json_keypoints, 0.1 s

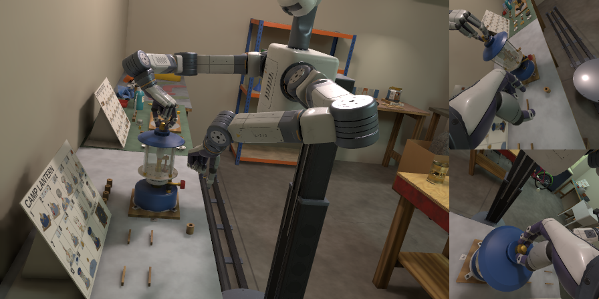R 475 3 1135, 0 0 -100, -97 26 0, 17, tips 14 30 124, 24 62 125, 6 62 125, -10 43 56, -22 42 51. L 344 277 1062, 0 0 -100, -27 96 0, 27, tips 15 -18 125, 15 -76 125, 6 -43 74, -10 -40 66, -21 -39 60. Base. Camera 506 1325 1538, -18 -93 -33, -98 14 15
{"right": {"points": [475.2, 2.9, 1254.9, 493.0, -2.2, 1134.9, 457.2, 7.4, 1134.9], "thumb": [14.4, 29.7, 124.2], "index": [23.7, 61.8, 125.2], "middle": [6.2, 61.7, 124.9], "ring": [-10.5, 43.2, 55.5], "little": [-22.0, 42.0, 50.7]}, "left": {"points": [343.8, 277.3, 1182.2, 338.1, 299.6, 1062.2, 350.5, 254.4, 1062.3], "thumb": [15.4, -17.8, 124.6], "index": [15.3, -76.0, 125.2], "middle": [6.3, -43.4, 74.3], "ring": [-9.9, -40.3, 66.2], "little": [-21.5, -39.0, 59.7]}, "base": [0.0, 0.0, 0.000]}

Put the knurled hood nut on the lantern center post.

{"right": {"points": [474.1, 3.8, 1253.9, 484.7, -2.0, 1134.0, 465.4, 9.2, 1133.8], "thumb": [15.7, 46.8, 119.2], "index": [22.5, 53.3, 122.4], "middle": [6.0, 54.7, 122.1], "ring": [-10.7, 43.6, 55.3], "little": [-21.5, 41.9, 50.6]}, "left": {"points": [343.8, 277.4, 1182.2, 338.0, 299.7, 1062.2, 350.5, 254.6, 1062.3], "thumb": [15.5, -18.5, 124.7], "index": [15.2, -75.8, 125.3], "middle": [6.3, -43.4, 74.0], "ring": [-9.9, -40.3, 66.5], "little": [-21.4, -39.0, 59.9]}, "base": [0.0, -0.1, 0.000]}
